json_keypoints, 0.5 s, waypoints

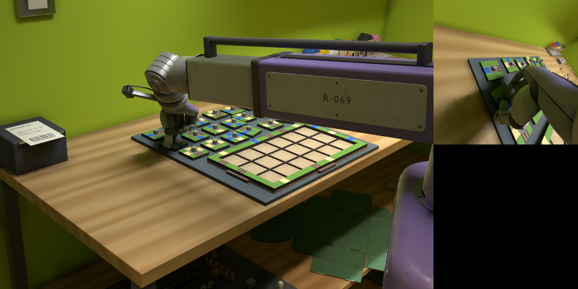R 650 -350 18, 0 0 -100, 16 -99 0, 9, tips 17 28 104, 18 67 105, 6 36 87, -9 31 78, -18 32 71. Camera 172 699 517, 30 -87 -40, -94 -35 4
{"arm": {"points": [649.9, -350.2, 138.1, 647.3, -335.5, 18.2, 652.0, -364.1, 18.1], "thumb": [17.4, 27.6, 103.8], "index": [17.8, 67.3, 105.5], "middle": [6.4, 36.0, 87.2], "ring": [-8.6, 31.3, 77.9], "little": [-18.5, 32.0, 70.6]}}

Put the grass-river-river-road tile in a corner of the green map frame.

{"arm": {"points": [649.8, -349.9, 134.6, 647.2, -335.1, 14.7, 652.0, -364.0, 14.6], "thumb": [17.4, 27.5, 103.8], "index": [17.7, 67.4, 105.6], "middle": [5.5, 36.5, 86.7], "ring": [-8.7, 31.2, 77.4], "little": [-17.8, 32.2, 71.0]}}
